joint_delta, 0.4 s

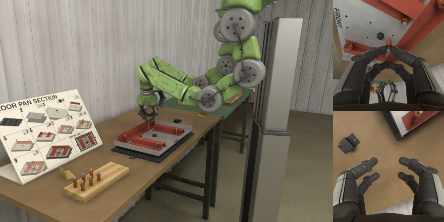R joints 20 -7 45 76 117 151 59, 464 -335 970, 0 0 -100, 78 62 0, 42, tips 19 -29 147, 18 29 146, -18 29 147, -18 -29 147. L joints -19 -19 58 72 67 -125 -108, 447 -27 988, 3 -41 -91, 100 6 0, 3, tips 19 9 147, 18 -10 147, -18 -6 146, -18 7 146. Torso joints 822. Base. Camera 212 1151 1352, 12 -96 -27, -99 -13 2

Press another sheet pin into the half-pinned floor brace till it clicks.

R500500500500501500500499i500500500m500500500r500500500 L365570469452447565535497t500494498i500508497m500505498r500495498 B500500500
